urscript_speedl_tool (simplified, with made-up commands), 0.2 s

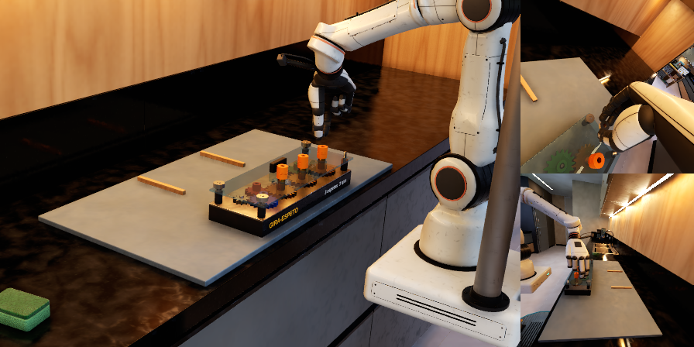R 187 589 1875, 0 100 0, 22 0 98, 16, tips 21 48 176, 34 85 178, 9 85 177, -15 61 80, -31 60 72. Base. Camera 736, 2 36 93, 100 -5 0

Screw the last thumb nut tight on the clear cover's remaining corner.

speedl(in_tool([-0.193, -0.075, -0.005, -0.01, 0.00, -0.84]), a=5)
rq_move(253)
set_thumb([0.000, 0.000, 0.000])
set_index([0.000, 0.000, 0.000])
set_middle([0.000, 0.000, 0.000])
set_ring([0.000, 0.000, 0.000])
set_little([0.000, 0.000, 0.000])
set_base([0.000, 0.000, 0.00])
